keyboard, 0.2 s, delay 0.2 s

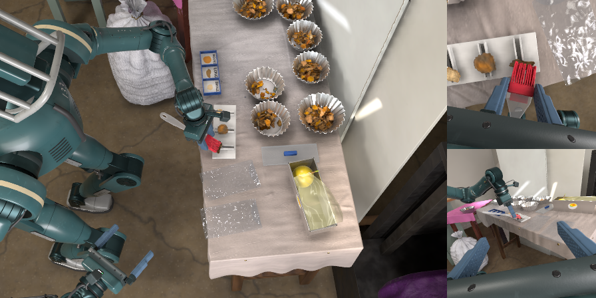R -220 1321 377, 60 7 80, 80 -7 -60, 110. L -31 1422 725, 22 97 -8, -38 1 -93, 40. Base. Camera 1471, 1 90 44, 100 -1 0

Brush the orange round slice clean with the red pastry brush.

L> d1 s16 x10
